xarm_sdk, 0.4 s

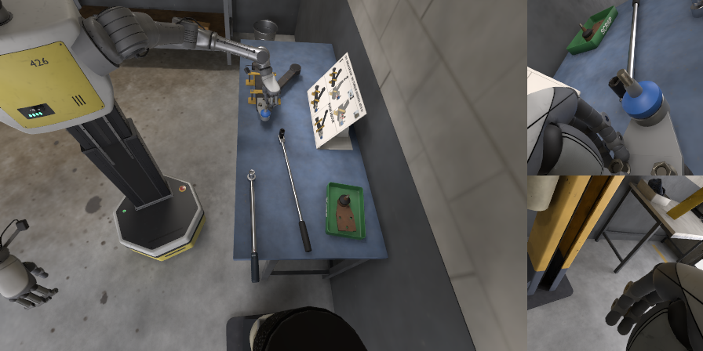R 485 -227 193, 0 0 -100, 99 17 0, 43, tips 14 21 134, 25 81 135, 7 80 136, -11 81 131. L 5 768 93, -1 0 -100, -98 -17 1, 9, tips 17 -39 133, 25 -64 134, 6 -64 135, -11 -47 60. Base. Camera 826 250 1025, -42 28 -87, 45 89 7
right.set_servo_cartesian([485.3, -227.0, 193.3, 179.9, -0.1, 99.8])
right.set_gripper_position(353)
right.move_thumb(13.7, 21.0, 134.1)
right.move_index(25.1, 80.5, 135.0)
right.move_middle(6.5, 80.1, 135.5)
right.move_ring(-11.3, 81.1, 130.9)
left.set_servo_cartesian([4.6, 768.0, 92.9, 179.4, 0.3, -80.0])
left.set_gripper_position(74)
left.move_thumb(16.7, -38.9, 133.3)
left.move_index(25.4, -64.4, 134.2)
left.move_middle(5.8, -64.1, 134.8)
left.move_ring(-10.6, -46.6, 60.3)
base.move(0.0, 0.0, 0.0)

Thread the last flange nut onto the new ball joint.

right.set_servo_cartesian([485.2, -226.0, 193.6, 179.9, 0.0, 99.8])
right.set_gripper_position(354)
right.move_thumb(13.5, 20.1, 134.5)
right.move_middle(6.6, 80.0, 135.5)
right.move_ring(-11.3, 81.0, 131.0)
left.set_servo_cartesian([6.0, 770.5, 92.2, 180.0, -0.2, -133.1])
left.set_gripper_position(0)
left.move_thumb(16.7, -58.2, 125.4)
left.move_index(24.0, -55.6, 131.1)
left.move_middle(5.8, -52.6, 129.9)
left.move_ring(-10.6, -46.0, 60.6)
base.move(-0.1, 0.0, 0.0)
